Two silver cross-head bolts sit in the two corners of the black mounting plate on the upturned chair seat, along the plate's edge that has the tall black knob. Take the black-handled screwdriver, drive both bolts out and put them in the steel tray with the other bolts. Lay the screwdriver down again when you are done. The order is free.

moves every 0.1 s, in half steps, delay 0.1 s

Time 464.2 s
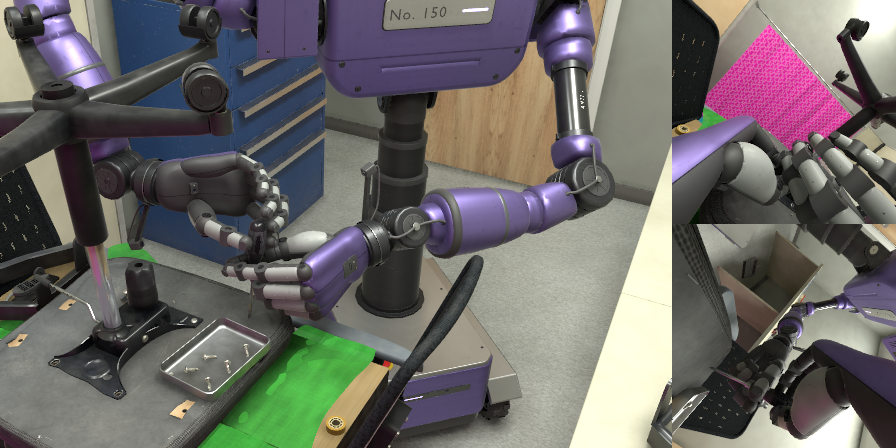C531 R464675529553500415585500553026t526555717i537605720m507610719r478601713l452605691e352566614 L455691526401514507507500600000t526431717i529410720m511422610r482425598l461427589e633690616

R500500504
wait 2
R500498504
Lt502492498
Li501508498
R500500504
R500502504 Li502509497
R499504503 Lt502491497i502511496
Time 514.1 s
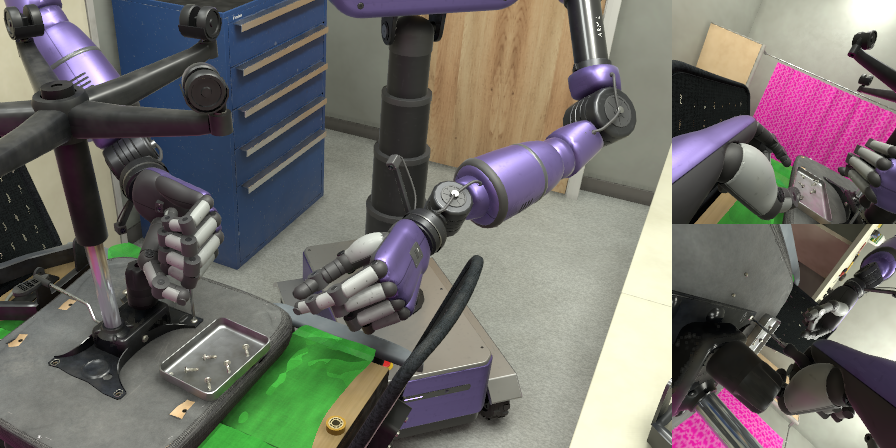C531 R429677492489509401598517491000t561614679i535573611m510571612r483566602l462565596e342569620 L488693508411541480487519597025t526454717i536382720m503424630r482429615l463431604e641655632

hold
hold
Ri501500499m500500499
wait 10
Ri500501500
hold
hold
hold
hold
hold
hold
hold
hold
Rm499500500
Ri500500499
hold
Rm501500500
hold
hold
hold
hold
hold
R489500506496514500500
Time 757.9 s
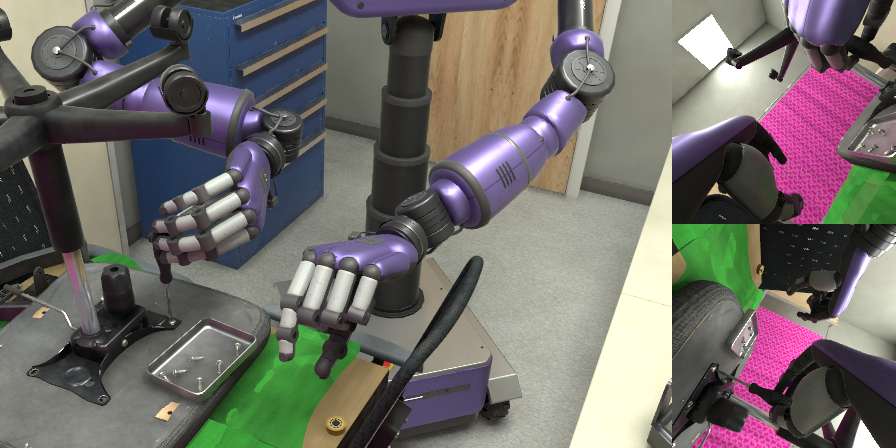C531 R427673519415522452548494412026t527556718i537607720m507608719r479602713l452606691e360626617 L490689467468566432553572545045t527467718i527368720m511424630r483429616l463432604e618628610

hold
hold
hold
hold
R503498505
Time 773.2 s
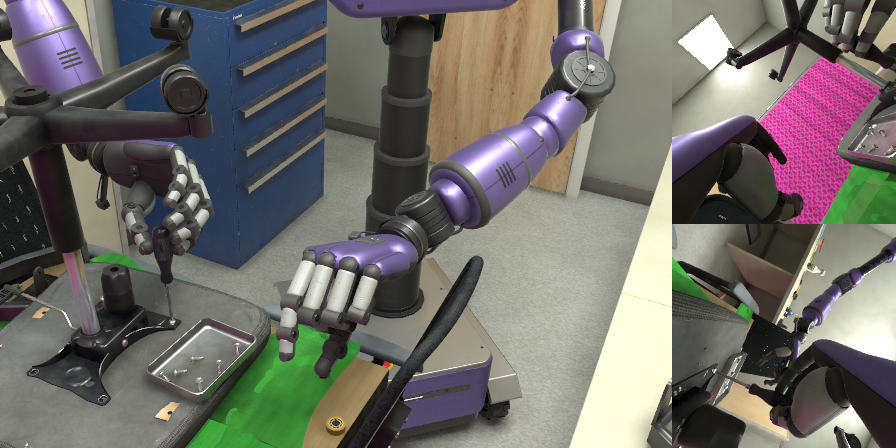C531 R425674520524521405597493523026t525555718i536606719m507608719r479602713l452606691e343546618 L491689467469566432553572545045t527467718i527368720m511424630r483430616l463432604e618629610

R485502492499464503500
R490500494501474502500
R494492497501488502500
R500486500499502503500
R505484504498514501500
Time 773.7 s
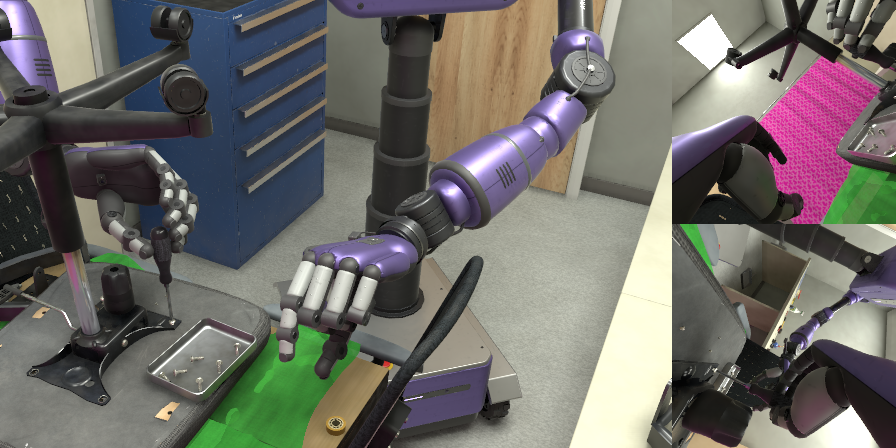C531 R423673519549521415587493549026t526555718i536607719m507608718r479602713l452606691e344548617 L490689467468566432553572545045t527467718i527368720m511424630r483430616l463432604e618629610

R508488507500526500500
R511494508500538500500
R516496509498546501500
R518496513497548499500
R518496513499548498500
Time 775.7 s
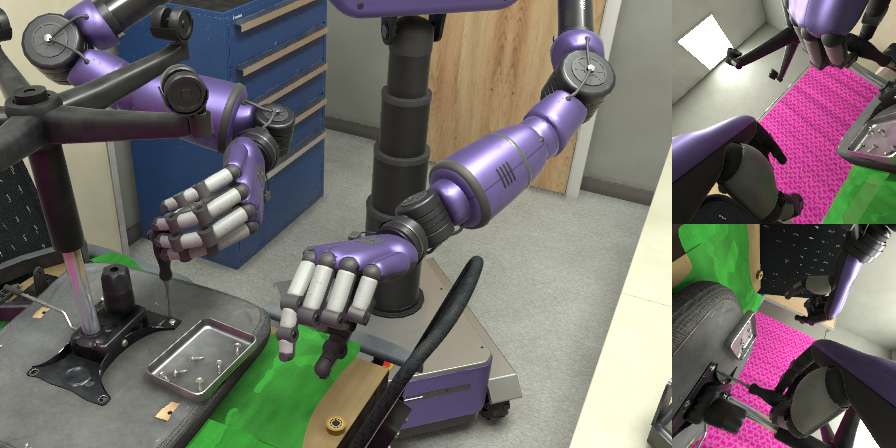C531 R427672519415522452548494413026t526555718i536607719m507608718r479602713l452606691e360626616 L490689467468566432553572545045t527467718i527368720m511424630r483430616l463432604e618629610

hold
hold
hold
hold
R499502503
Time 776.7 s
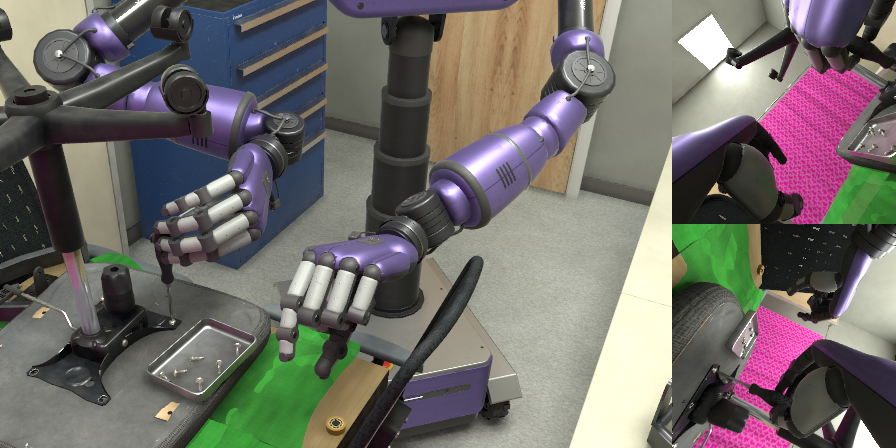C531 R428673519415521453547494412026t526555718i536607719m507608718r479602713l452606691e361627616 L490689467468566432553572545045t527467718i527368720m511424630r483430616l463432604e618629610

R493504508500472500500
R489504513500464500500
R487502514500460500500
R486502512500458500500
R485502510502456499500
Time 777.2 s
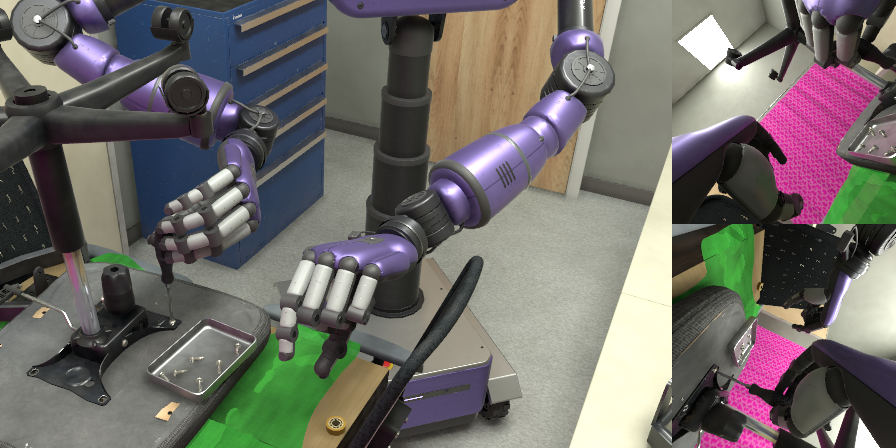C531 R427673519431520430570494429026t526555718i536606719m507608719r479602713l452606691e346600621 L490689467469566432553572545045t527467718i527368720m511424630r483430616l463432604e618629610

R485502510502456499500
R482502509502456499500
R481502508502454499500
R478502505503452501500
R477502503501450502500
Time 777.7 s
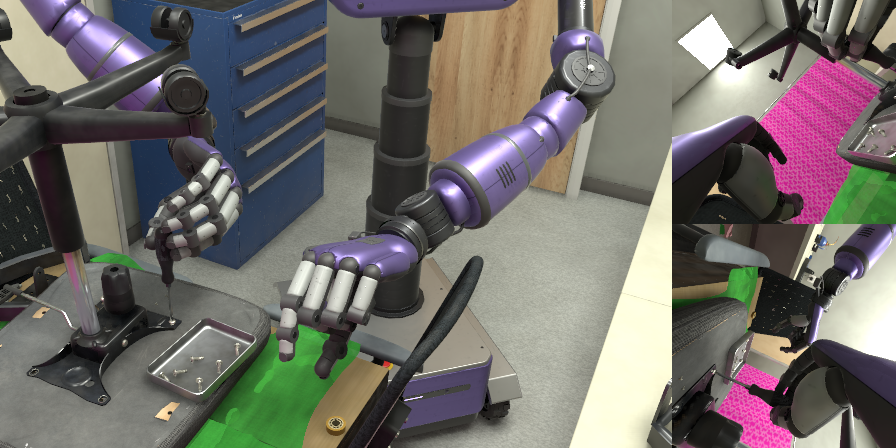C531 R427673520468521408594493466026t525555718i536606719m507609719r479602713l452606691e341562621 L490689467468566432553572545045t527467718i527368720m511424630r483430616l463432604e618629610

R479502502501452502500
R478502501501454502500
R478502498501454502500
R479502495501454502500
R480502492501456502500
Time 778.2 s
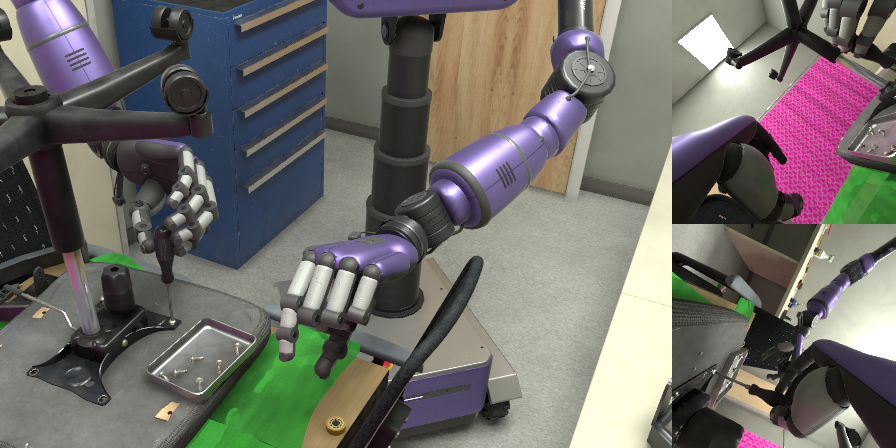C531 R425673521514520403599493513026t525555718i536606719m507609719r479602713l452606691e343547619 L491689468468566432553572545045t527467718i527368720m511424630r483430616l463432604e618629610

R483502493501458502500
R486502494501462502500
R488500495501472502500
R492494498499488503500m500491498
R498486501
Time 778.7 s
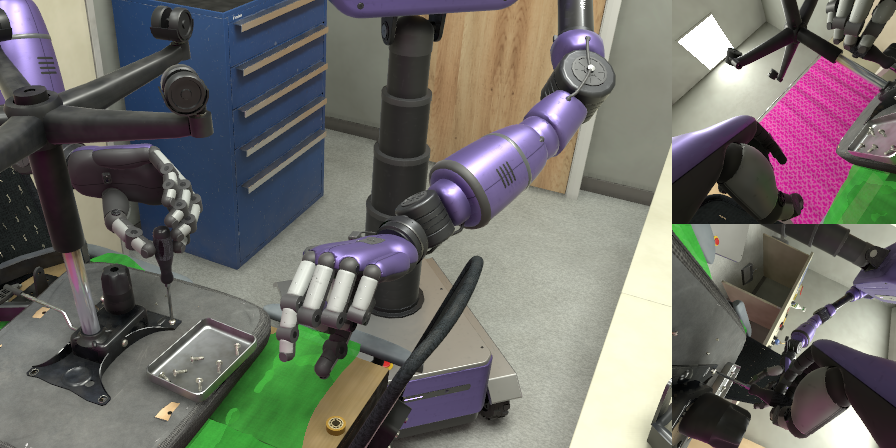C531 R424673520548521415587493548026t526555718i536606719m507608719r479602713l452606691e343549618 L490689467468566432553572545045t527467718i527368720m511424630r483430616l463432604e618629610

R506484503498514501500
R507488505500524500500
R511494508500536500500
R515496510500544500500
R517496511499548498500
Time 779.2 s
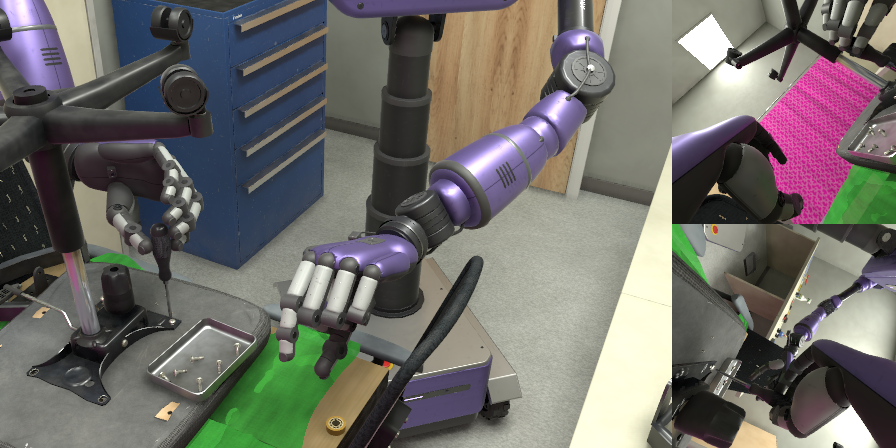C531 R424671519529521407596494529026t526555718i536606719m507608719r479602713l452606691e344543619 L490689467468566432553572545045t527467718i527368720m511424630r483430616l463432604e618629610

R517498511499548498500
R518498508499548498500
R519498506499546498500
R519498506500546500500
R518496504499546498500
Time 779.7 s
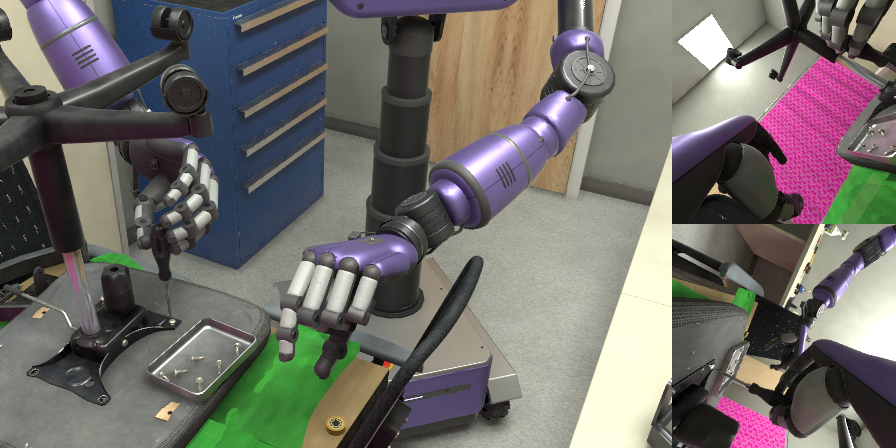C531 R425671519483521404598494481026t526555718i536606719m507608719r479602713l452606691e341555621 L490689467468566432553572545045t527467718i527368720m511424630r483430616l463432604e618629610

R517498502499544498500
R518498500499542498500
R516498496499542498500
R514498497499542498500
R513496495497542499500e541652478
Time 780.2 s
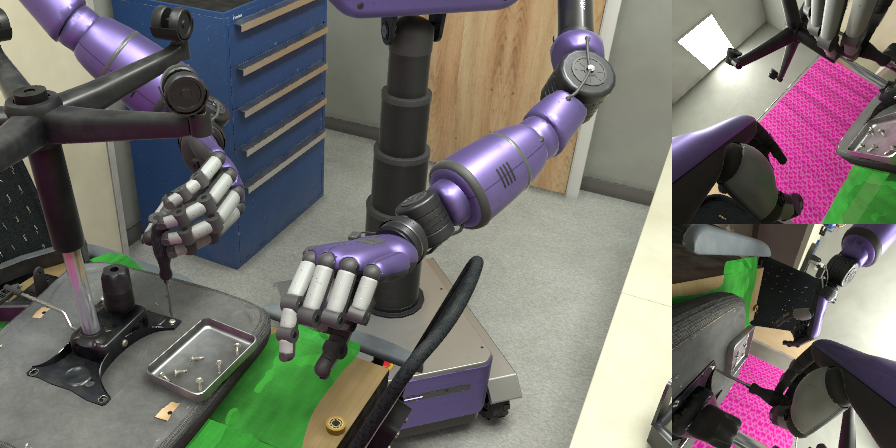C531 R426671520443522421581495441026t526555718i536606719m507608719r479602713l452606691e344587620 L490689467468566432553572545045t527467718i527368720m511424630r483430616l463432604e618629610

R512496493497540499500e559652471
R514498492496540500500e568648466
R511502494498540501500
R508502494498534501500
R507502496498520501500
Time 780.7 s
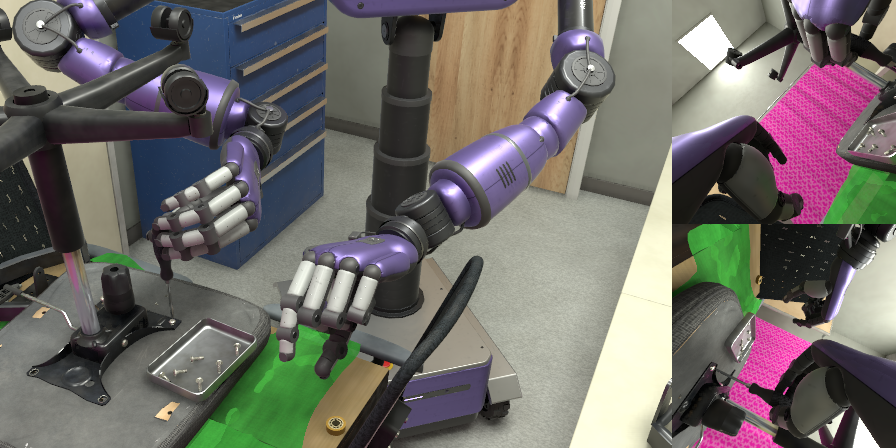C531 R427672519418522448552494415026t526555718i536606719m507608719r479602713l452606691e359621613 L490689467468566432553572545045t527467718i527368720m511424630r483430616l463432604e618629611

R504502503
R500500504
hold
hold
hold
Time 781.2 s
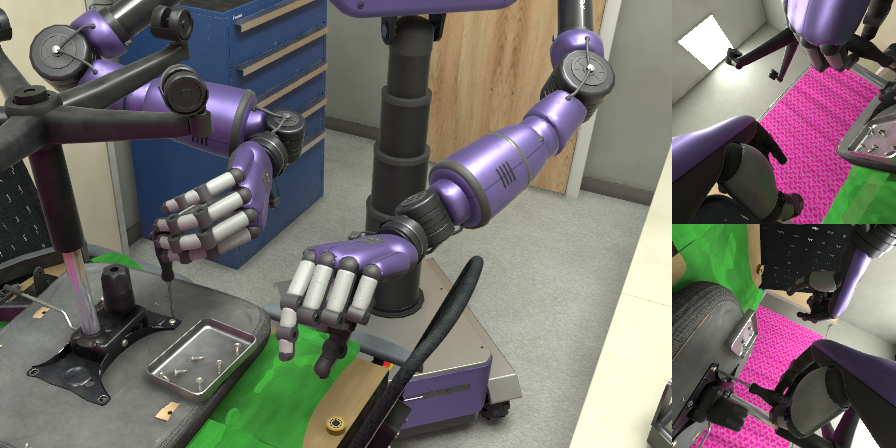C531 R428672519415521452548494412026t526555718i536606719m507608719r479602713l452606691e361624613 L490689467468566432553572545045t527467718i527368720m511424630r483430616l463432604e618629611

R496498500t502528492i500482494m501491496
R495496498
R496498500
hold
hold
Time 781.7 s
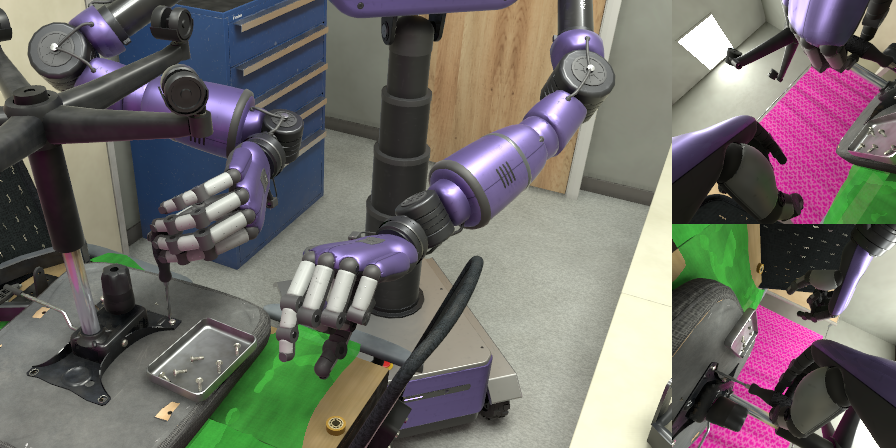C531 R427672519415521452548494412026t526555718i538606719m507608719r479602713l452606691e360623613 L490689467468566432553572545045t527467718i527368720m511424630r483430616l463432604e618629611

hold
R503498501
R504500498
R502502499
R501504502
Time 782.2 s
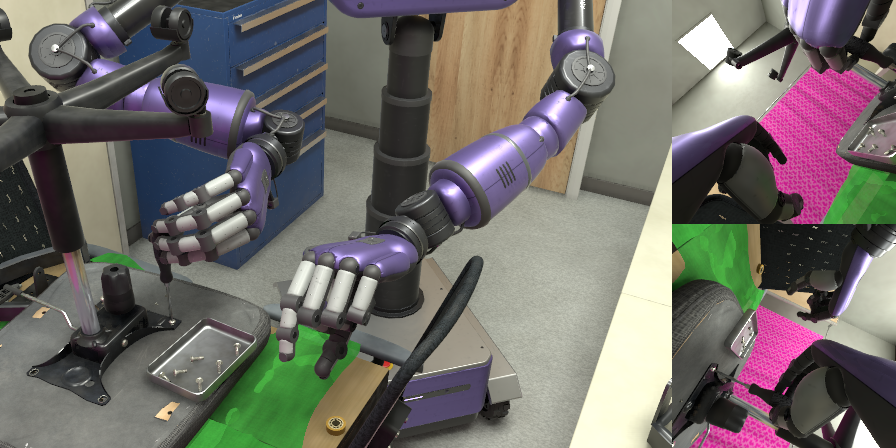C531 R427673518415521452547494412026t526555718i538606719m507608719r479602713l452606691e361624613 L490689467468566432553572545045t527467718i527368720m511424630r483430616l463432604e618629611

hold
hold
hold
hold
R497502506500488500500
R494504510500474500500
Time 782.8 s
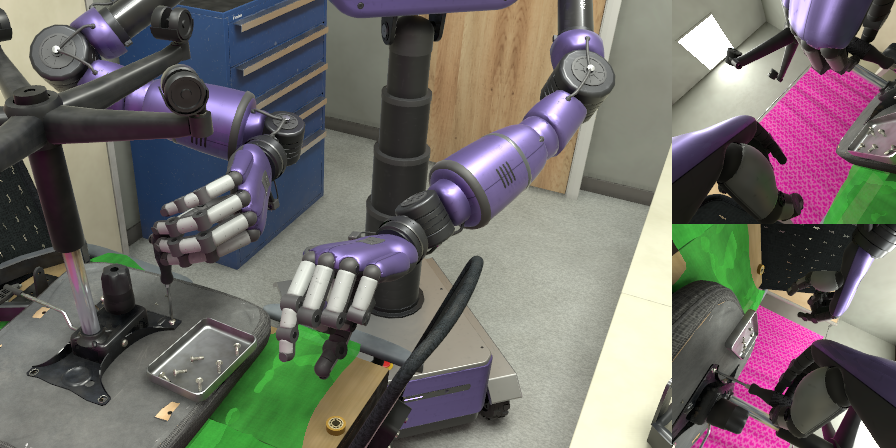C531 R428673518415521452548494413026t526555718i538606719m507608719r479602713l452606691e359622614 L490689467468566432553572545045t527467718i527368720m511424630r483430616l463432604e618629611

R489504513499462498500
R489502513499456498500
R486502512500456500500
R485502510502456499500
R483502511502454499500
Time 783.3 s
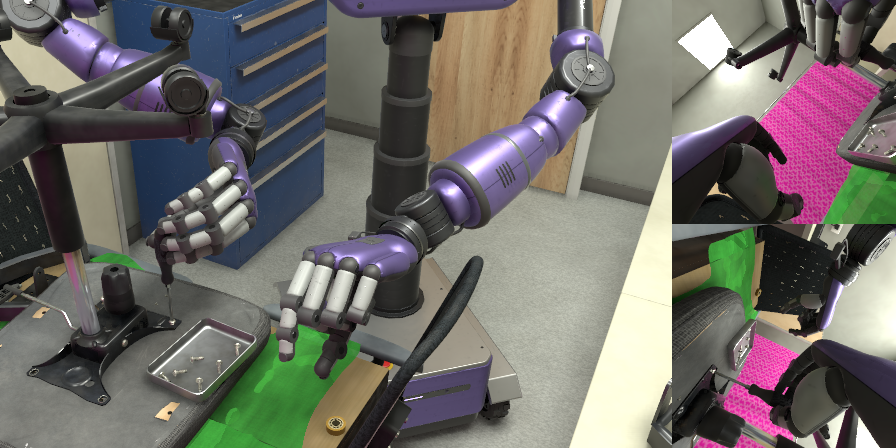C531 R427673519438520424576493436026t525555718i538606719m507609719r479602713l452606691e344590620 L490689467468566432553572545045t527467718i527368720m511424630r483430616l463432604e618629611

R482502509503452501500
R480502509503450501500
R480502506503450501500t504528491
R480502504503450501500
R477502503501452502500
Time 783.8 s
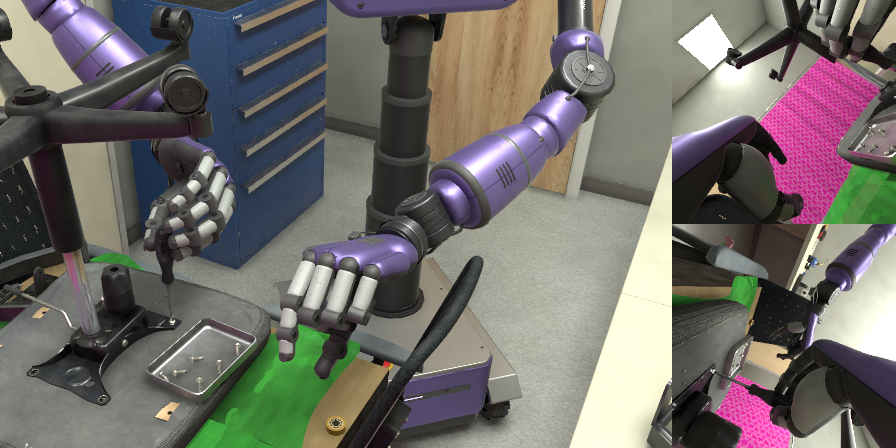C531 R427673520480520404597493478026t525555718i538606719m507609719r479602713l452606691e341556622 L490689467468566432553572545045t527467718i527368720m511424630r483430616l463432604e618629611

R476502502501454502500
R479502500501454502500e506476490
R481502494501454502500e506492486
R483502493501456502500
R483502493501460502500
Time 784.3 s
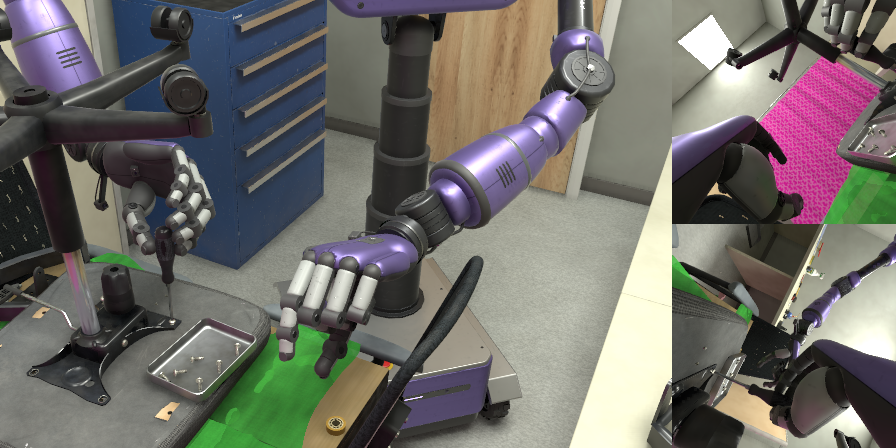C531 R425673520526520406597493525026t526555718i538606719m507609719r479602713l452606691e343547620 L491689467468566432553572545045t527467718i527368720m511424630r483430616l463432604e618629611

R486502496501466502500
R489500497501476502500
R495492498501490502500
R501486502501504502500
R505484504498516501500
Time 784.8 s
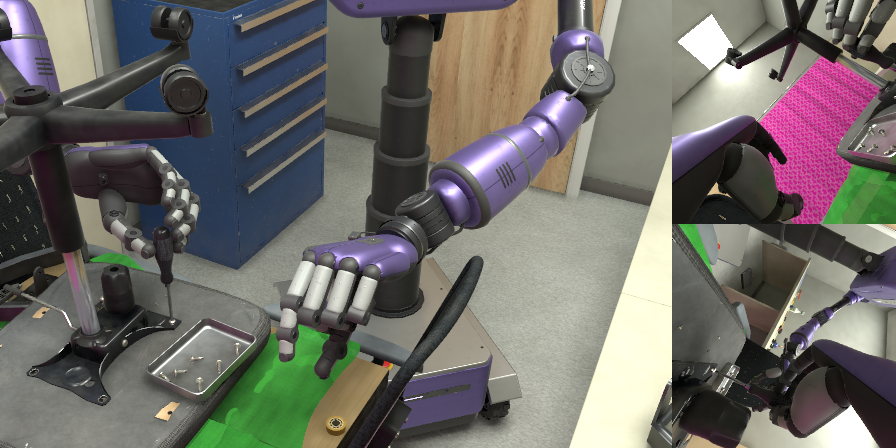C531 R424673519548522415587493548026t526555718i538606719m507608719r479602713l452606691e343548619 L490689467468566432553572545045t527467718i527368720m511424630r483430616l463432604e618629611

R508488507498528501500
R512494510500540500500
R517496511499546498500
R517498511499548498500
R516498509499548498500
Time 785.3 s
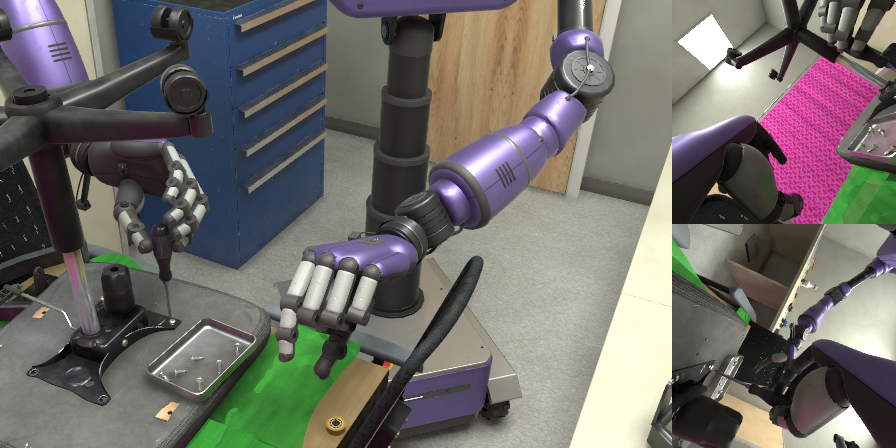C531 R425671519517521404598494516026t526555718i538606719m507608719r479602713l452606691e343545621 L490689467468566432553572545045t527467718i527368720m511424630r483430616l463432604e618629611

R516498509500546500500
R517498507500546500500
R518496504499546498500
R520498503499546498500
R516498500499546498500
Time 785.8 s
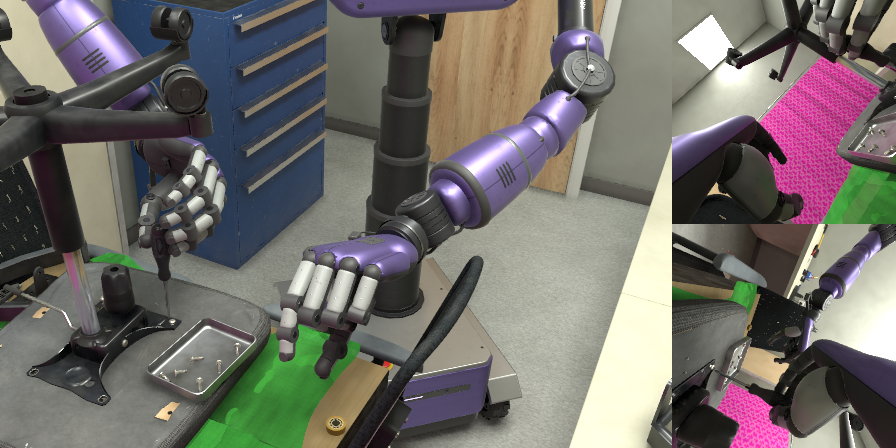C531 R425671519471521407595494469026t526555718i538606719m507608719r479602713l452606691e341562621 L490689467468566432553572545045t527467718i527368720m511424630r483430616l463432604e618629610

R515498499497544499500
R515498499497542499500
R514498497497542499500
R513496495497540499500
R511498494497540499500
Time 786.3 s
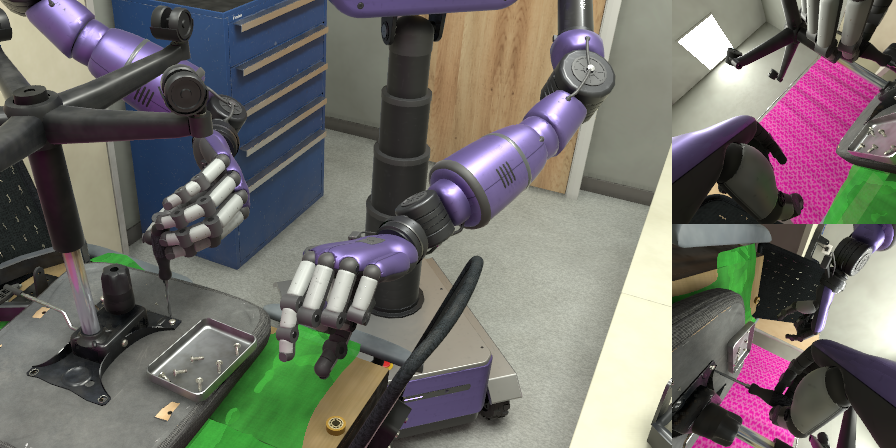C531 R426671519435522427573494432026t526555718i538606719m507608719r479602713l452606691e347598619 L490689467468566432553572545045t527467718i527368720m511424630r483430616l463432604e618629611

R511498494497540499500
R510500493498538501500
R509502495498530501500
R504502500t504528492i498482494m500490496
R502502504498502501500
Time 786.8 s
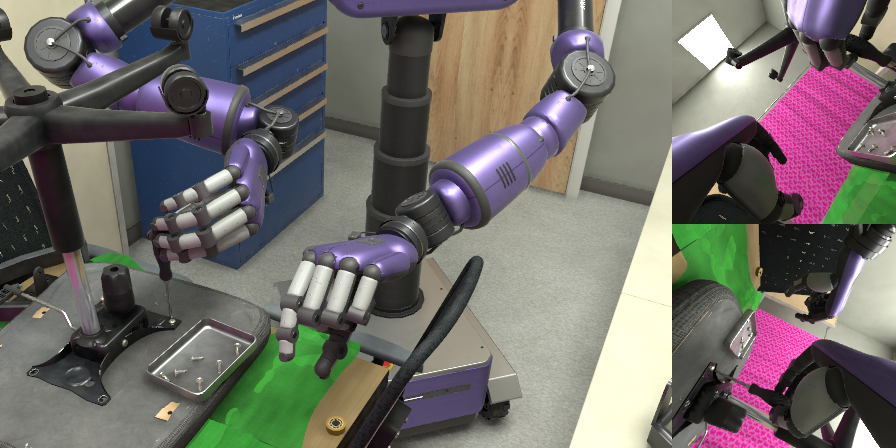C531 R427672519415522453547494412026t526555718i538606719m507608719r479602713l452606691e361625615 L491689467468566432553572545045t527467718i527368720m511424630r483430616l463432604e618629611

hold
R499500503
hold
hold
R498498505
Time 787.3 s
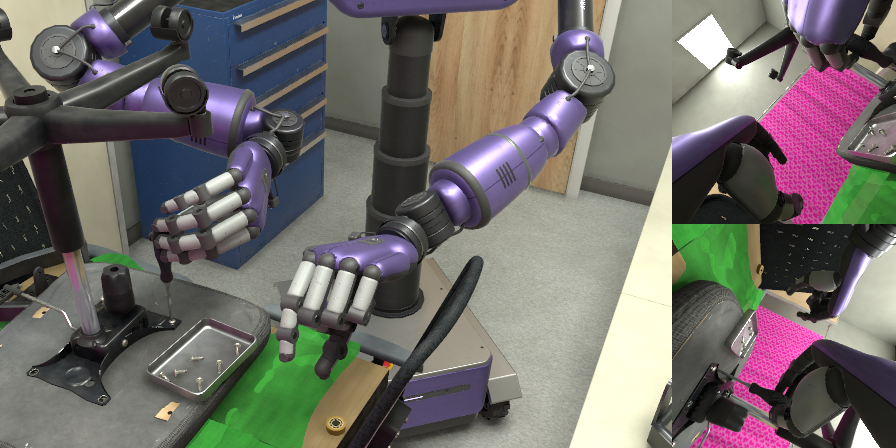C531 R427672519415521452548494412026t527555718i537607719m507608719r479602713l452606691e360625615 L490689467468566432553572545045t527467718i527368720m511424630r483430616l463432604e618629610

R499498507
R501498506
hold
hold
R499498503
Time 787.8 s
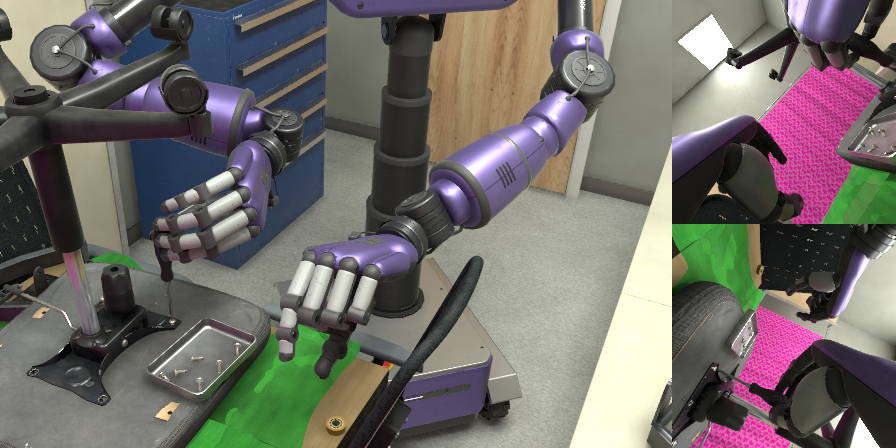C531 R427672520415521452548494412026t527555718i537607719m507608719r479602713l452606691e360625615 L490689467468566432553572545045t527467718i527368720m511424630r483430616l463432604e618629611

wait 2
R497500504
R497502504
R499504503
Rt502528491
hold
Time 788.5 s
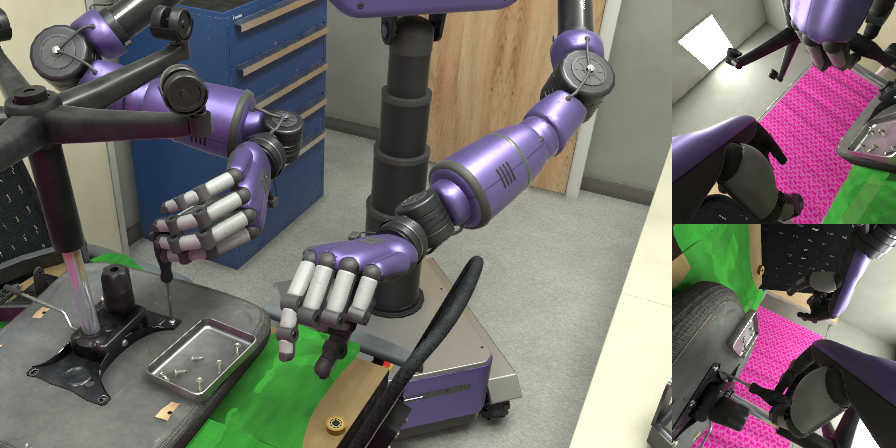C531 R427673520415521452548494412026t527555718i537607719m507608719r479602713l452606691e360625615 L490689467468566432553572545045t527467718i527368720m511424630r483430616l463432604e618629611

R499500503
hold
hold
hold
R497502506500488500500e486474496
R493504508500474500500
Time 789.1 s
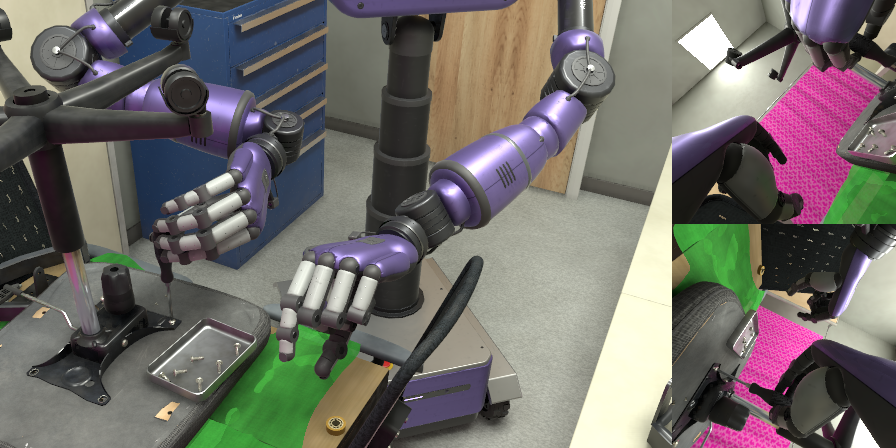C531 R427673520416521450550494414026t526555718i537607719m507608719r479602713l452606691e359623615 L490689467468566432553572545045t527467718i527368720m511424630r483430616l463432604e618629611

R488502511500464500500
R486502512502460499500
R485502510502456499500
R485502510502456499500
R482502509502454499500
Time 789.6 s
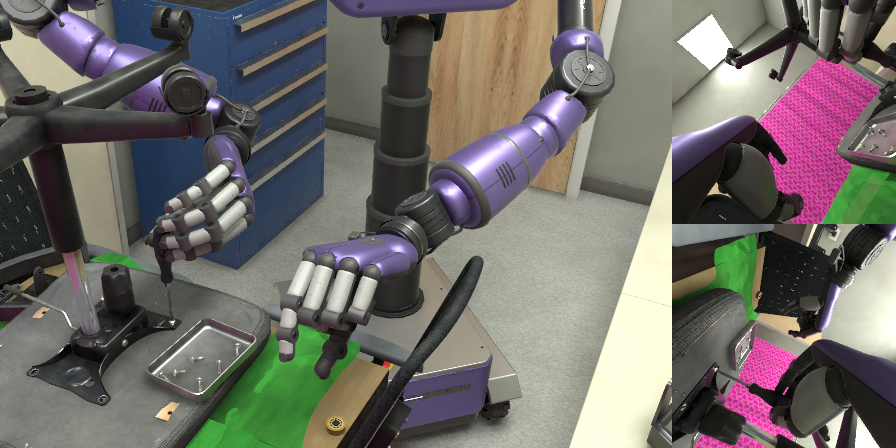C531 R427673520441520422579493439026t526555718i536606719m507608719r479602713l452606691e344590620 L490689467468566432553572545045t527467718i527368720m511424630r483430616l463432604e618629611

R480502509502452499500
R478502505502452499500
R479502502503452501500
R479502502501452502500
R478502501501452502500
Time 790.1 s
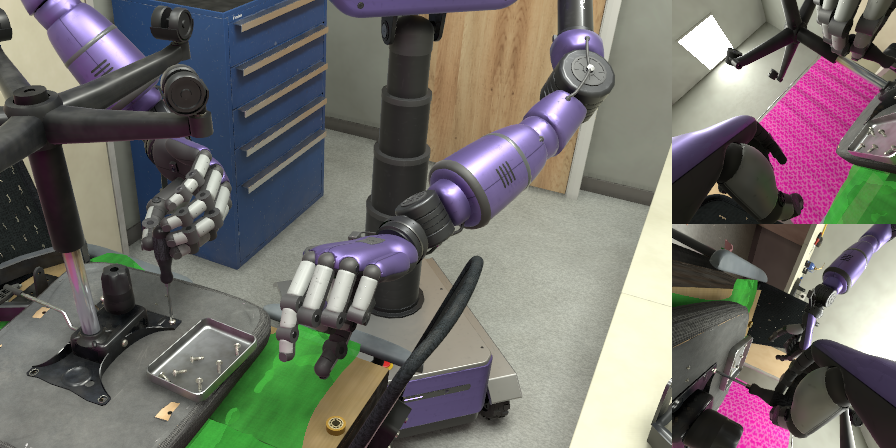C531 R425673520483520404598493481026t526555718i537606719m507608719r479602713l452606691e341556621 L490689467468566432553572545045t527467718i527368720m511424630r483430616l463432604e618629611

R477502499501452502500e508450489
R477502494503452501500
R480502492501452502500
R482502492501454502500
R485502492501458502500
